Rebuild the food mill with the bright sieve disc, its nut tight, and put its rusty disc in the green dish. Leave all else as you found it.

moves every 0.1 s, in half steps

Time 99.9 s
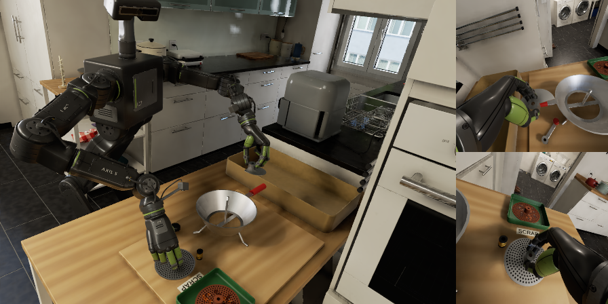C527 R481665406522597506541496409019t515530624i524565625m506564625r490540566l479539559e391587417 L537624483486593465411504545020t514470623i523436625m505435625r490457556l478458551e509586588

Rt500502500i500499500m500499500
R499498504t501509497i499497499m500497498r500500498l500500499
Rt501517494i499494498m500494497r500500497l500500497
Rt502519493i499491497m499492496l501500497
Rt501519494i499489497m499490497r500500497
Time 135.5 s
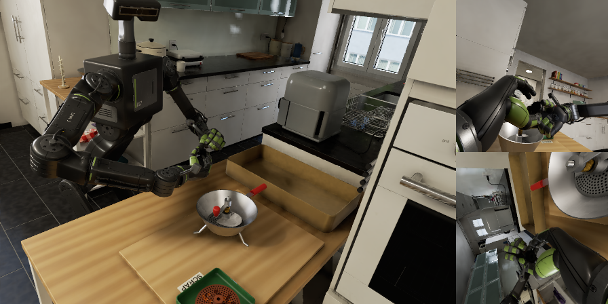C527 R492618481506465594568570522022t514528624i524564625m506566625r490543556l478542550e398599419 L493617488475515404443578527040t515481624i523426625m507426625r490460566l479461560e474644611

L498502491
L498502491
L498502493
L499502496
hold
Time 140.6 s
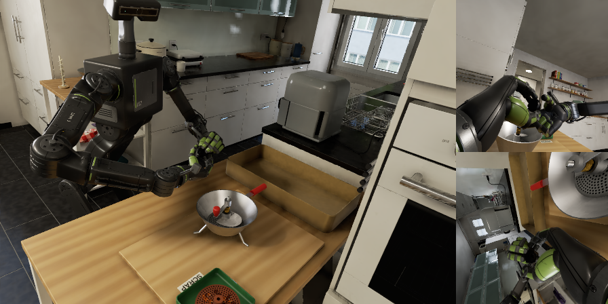C527 R491618481506465594568570522043t514518624i524576625m506576626r490541562l478539556e398599419 L492618484475515404443578527023t515475624i524436625m506436625r490459557l478459551e473645608

R498498500r500500502l500500502
R498504483r500500502
R497510464499500498500m500499500r500500502e495516505 L499496504
R491508452494494490500r500500502l501500502e494522507 L500492508501500502500
R485504447490488483500r500499501e499520506 L501488513503498503500
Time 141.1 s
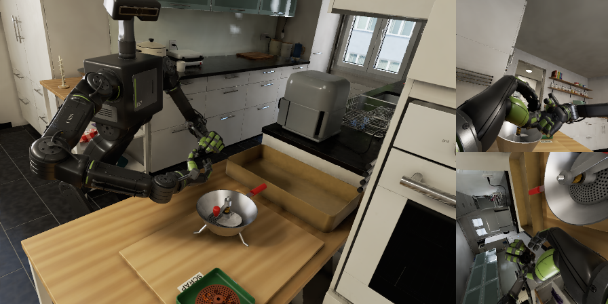C527 R491619474503467594570568522043t514518624i524576625m506575626r490541565l478539558e397601420 L492618485474515404442577527023t515475624i524436625m506436625r490457556l478458551e473644609

R476490438481478470500r500499501e510508502 L506490508512494503500
R471480435473470460500 L512492495521490505500
R472474433469464453500 L516492479533486508500
R474478438468462448500 L519498468541482510500
R485482445466462448500 L522500462547478510500e544472449
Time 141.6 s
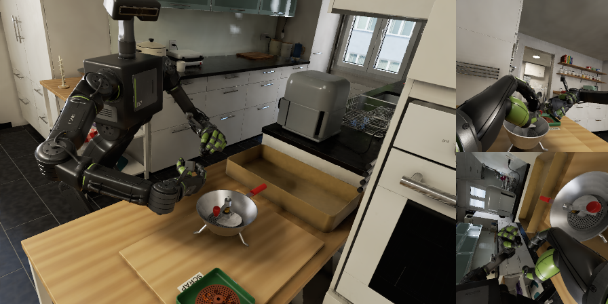C527 R483617456470496595584546528042t514518624i524576625m506575626r490540566l479539559e403601420 L497617481483536408434565537023t515475624i524436625m506436625r490457556l478458551e478642606

R495486455468462448500 L524500461549478510500e549462436
R501488465468462448500 L526500461550478513500e548456423
R505490470466462448500 L526502461550476513500e543448410
R509492473465462450500 L525504459550476513500
R509494473468462448500 L525502457550478513500
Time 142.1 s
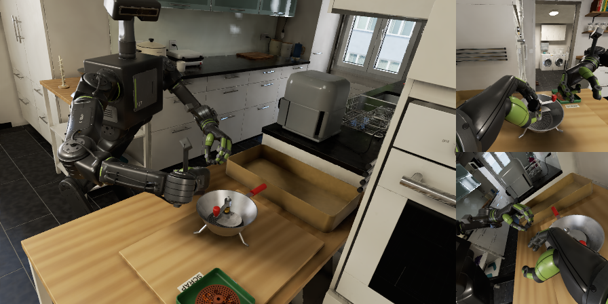C527 R482617444449543574586517549042t514518624i524576625m506575626r490540566l479539559e417598422 L504619470494572430419537545023t515475624i524436625m506436625r490457556l478458551e490629585

R508496475468464448500 L525504457551478511500e524420397
R506494475467464450500 L526506455549478510500e523402401
R504494474467462450500 L526508455543480509500e514400411
R504496476468462448500 L527510457535484509500e502408420
R503498478468464448500 L524512461525488506500e491422430
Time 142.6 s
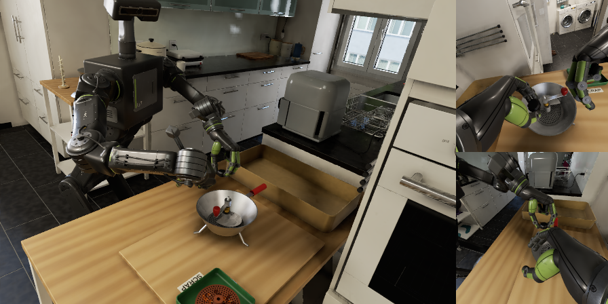C527 R485618435460583538568499574042t514518624i524576625m506575626r490540566l479539559e422593423 L512623459494593464409510539023t515475624i524436625m506436625r490457556l478458551e494606560

R502498476468464448500 L522514462517490504500e484436442
R502498476467464450500 L520516464510494501500e479452451
R502500478469466453500 L517518465504498499500e480460458
R500502484476472463500 L514518470e482470466
R499500487484480475500 L512514476500500500500e479476468
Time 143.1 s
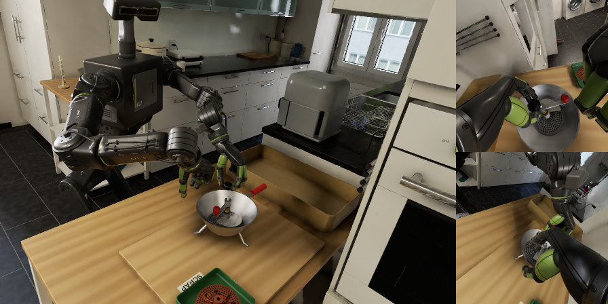C527 R487619427494600504541499591042t514518624i524576625m506575626r490540566l479539559e415592420 L517628449494596473407504536023t515475624i524436625m506436625r490457556l478458551e490593548

R499498496491490485500 L507508487e485486480
hold
hold
L499496504
hold
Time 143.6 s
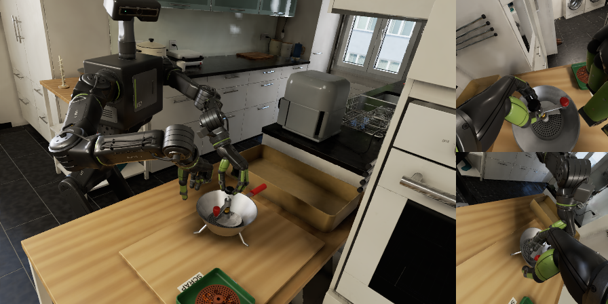C527 R488619426500600500537500593042t514518624i524576625m506575626r490540566l479539559e413592420 L518629447494596473407504536023t515475624i524436625m506436625r490457556l478458551e488591546

hold
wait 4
L499500504
L499504504
L500508502e495494495
L500508502e497492497
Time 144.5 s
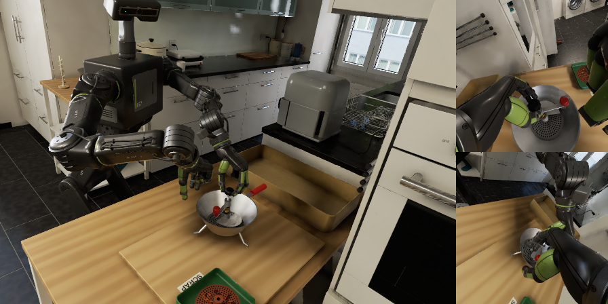C527 R488619426500600500537500593042t514518624i524576625m506575626r490540566l479539559e413592420 L518631447494596473407504536023t515475624i524436625m506436625r490457556l478458551e488591546

R497498503 L499508504e499494498
L499510506e499496498
L497508503e496496493
R499496504 L497508503e496496493
L497508503e496498493
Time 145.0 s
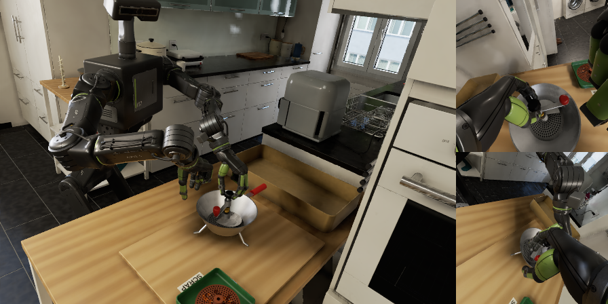C527 R487619426500600500537500593042t514518624i524576625m506575626r490540566l479539559e413592420 L518633447494596473407505536023t515475624i524437625m506436625r490457556l478458551e489590546

Le495500495
hold
hold
hold
hold
L499500504
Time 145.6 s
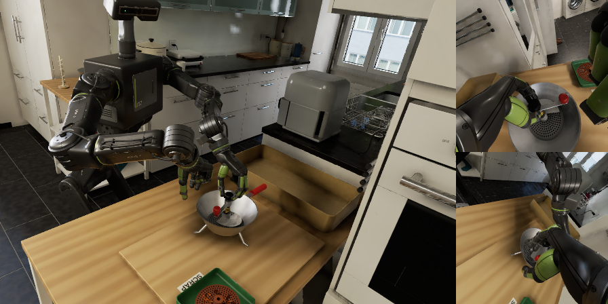C527 R488619426500600500537500593042t514518624i524576625m506575626r490540566l479539559e413591420 L518634447494596473407505536023t514475624i524437625m506437625r490457556l478458551e489590546

L497502503
L497504505t502481495m500508497
hold
L499498504500500500500
hold
hold
L499498504
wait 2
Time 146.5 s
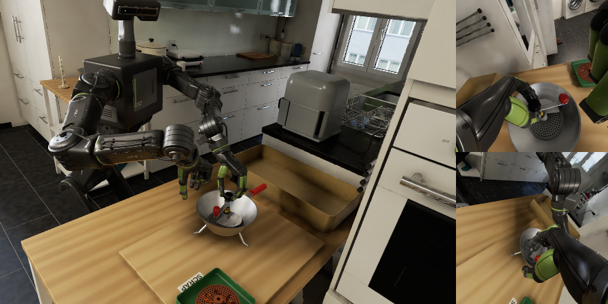C527 R487619426500600500537500593042t514518624i524576625m506575626r490540566l479539559e413591420 L518634447495596473407505536023t515475624i524437625m506437625r490457556l478458551e489590547

L499498504500508502500e502492500
L499500504500518502500e507492504
L500500502500530500500
L500500502500540500500
L500498502498546500500
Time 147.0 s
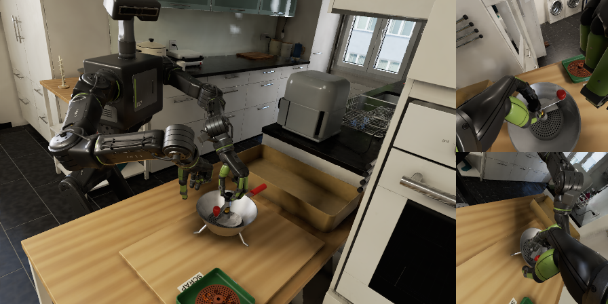C527 R488619426500600500537500593042t514518624i524576625m506575626r490540566l479539559e413592420 L518634446489596475416504554023t515475624i524437625m506437625r490457556l478458551e491589549

L500500502498548500500e506498508
L500500502500546500500
L498498501500542500500e490496489
L498500501498534501500
L498500501498526500500e488494483
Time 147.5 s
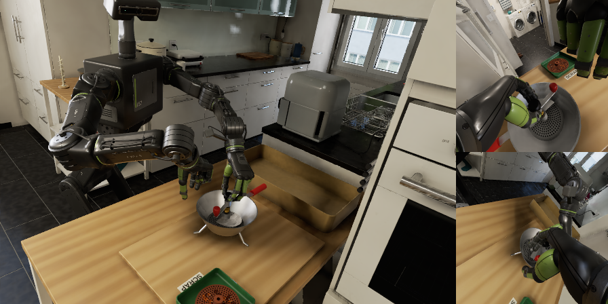C527 R488619426500600500537500593042t514518624i524576625m506575626r490540566l479539559e413591420 L518635446480596480443505582023t516476624i524437625m506437624r490457556l478458551e492589550

L497498503500514500500
Lt499481495m500507498
Lt499484496i499506498m500505498
Lt499483496m500506498
L497500503t500487497i499505498m500505498
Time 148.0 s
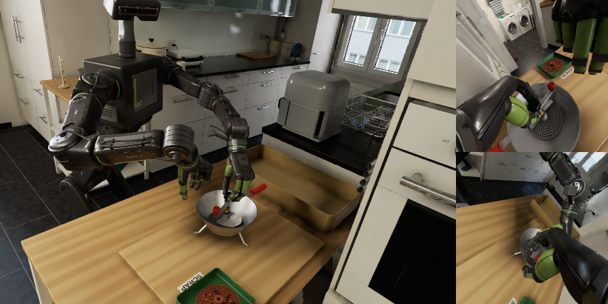C527 R487619426500600500537500593042t514518624i524576625m506575626r490540566l479539559e413591420 L518635446478596482448505585024t515476624i524437625m506437624r490457556l478458551e491588549

Lt500495499i500502499m500502499
Lt500501500i500499500m500499500
Lt500503500i500497500m500497500
Lt500505500i500495500m500495500
L497498503i500492501m500492501r500500503l501502502
Lt500502500r500501504l501503503
Lt500499500r500502507l500502505
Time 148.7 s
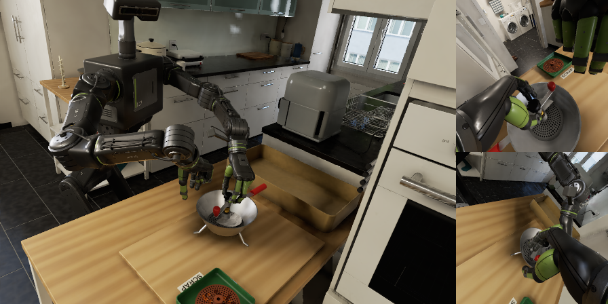C527 R488619426500600500537500593042t514518624i524576625m506575626r490540566l479539559e413591420 L518635446478596482448504585037t515481624i524429625m506429625r490458558l479460553e491588548

L497494505m500499500r500501504
L499484506t500498500r500499504l500500502
L499472504r500500502l501500502
L497464503r500500502
L496466507l500500502
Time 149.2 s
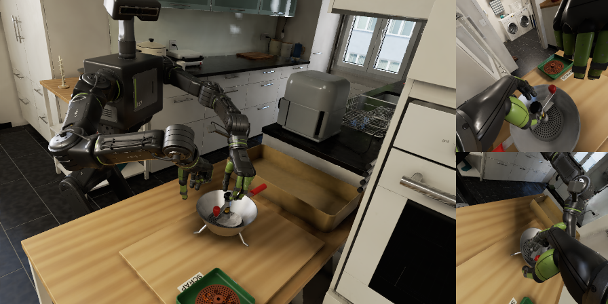C527 R488619426500600500537500593042t514518624i524576625m506575626r490540566l479539559e413591420 L518630446478596482448505585036t515479624i524428626m506428625r490459564l479461557e491586549

L489474526494500499500r500501501l500500502
L480482545488502499500r500501501
R500498506 L479488559482502498500
R513500516500494500500 L477502566472502495500r500500501
R525502523500488500500 L475518576460504494500
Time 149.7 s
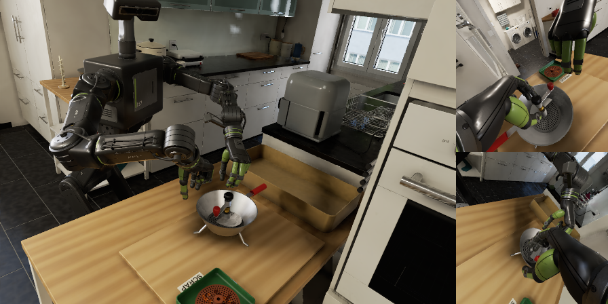C527 R489619427500600500535500594042t514518624i524576625m506575626r490540566l479539559e414592420 L514627456482593469449518584036t515479624i524428626m506428625r490460566l479461559e504588569

R538506528500482500500 L471528583452506494500
R551508536498478500500 L467530589444508494500
R557510543498474500500 L467538580446508493500
R559510546500474500500 L472550546462506495500
R559512544500474500500 L478554507478504497500
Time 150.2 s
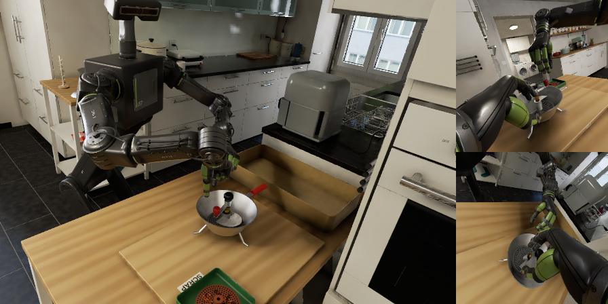C527 R501622435500600500518500598042t514518624i524576625m506575626r490540566l479539559e433593427 L508635474485574435456554572036t515479624i524428626m506428625r490459566l479461559e500616600

R560512540500474500500 L485550480490502499500
R558510539500474498500 L491542471
R547508535499480498500 L494532474
R532504527498486500500 L494522482
R515500516
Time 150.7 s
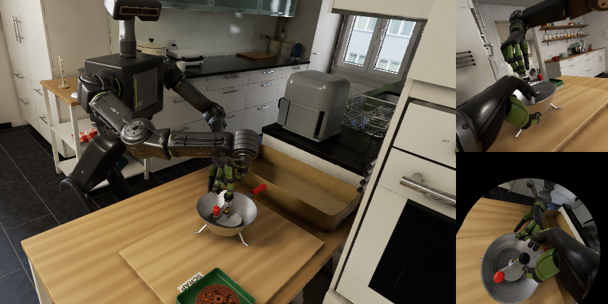C527 R516626445500600500495500600042t514518624i524576625m506575626r490540566l479539559e451589440 L505647468484570430457558569036t515479624i524428626m506428625r490459566l479461559e495624594

hold
hold
L498498501
hold
Re500486498
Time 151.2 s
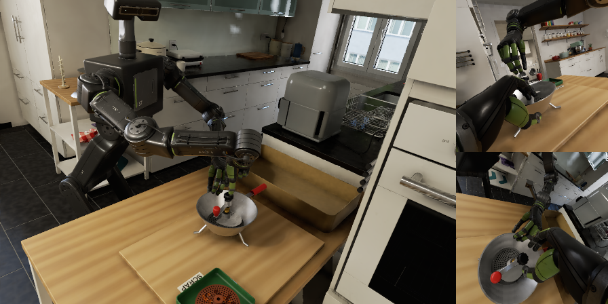C527 R517626446500600500494500600042t514518624i524576625m506575626r490540566l479539559e452588441 L505648468484570431457558569036t515479624i524428626m506428625r490459566l479461559e495624594

Re500474494
Re497476495
Re499478498
Re502474499
R497498503500498500500e500476502
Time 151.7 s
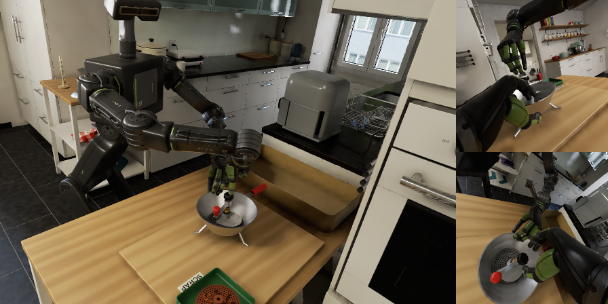C527 R517626446500600500494500600042t514518624i524576625m506575626r490540566l479539559e451582439 L505648468484570431457558569036t515479624i524428626m506428625r490459566l479461559e495624594

Re505480503
hold
Re501490502
hold
hold
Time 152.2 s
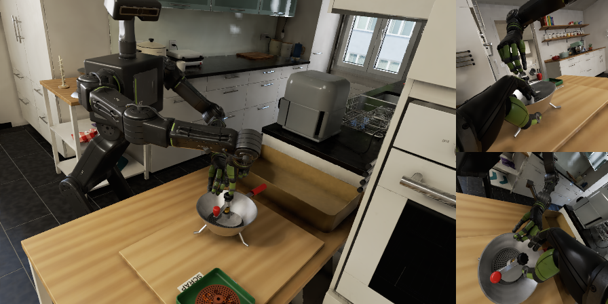C527 R517626446500600500494500600042t514518624i524576625m506575626r490540566l479539559e451579439 L505648468484570431457558569036t515479624i524428626m506428625r490459566l479461559e495624594

hold
R496518501t501502501i500499500m500499500 Lt500495500i500506500m500505500
R496538501t501508500i500496500m500495499r500500499l500500499
R496538501t501503500i500498500m500498499r500500499l500499500 Li500506500m500505500
R497526503t501511498i499493499m500494498r500500498l500500498 Lt500499500i500501500m500501500
